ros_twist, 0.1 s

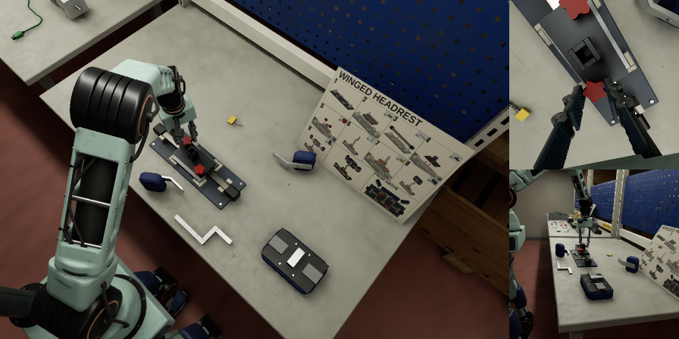R 467 281 934, 2 1 -100, -95 32 -2, 33. Base. Camera 210 -247 1830, 33 30 -90, 68 -73 0

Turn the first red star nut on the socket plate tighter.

twist: {linear: {x: 0.000, y: 0.000, z: 0.000}, angular: {x: 0.02, y: 0.02, z: -0.24}}
gripper: {position: 0.001}
cmd_vel: {linear: {x: 0.000, y: 0.000}, angular: {z: 0.00}}
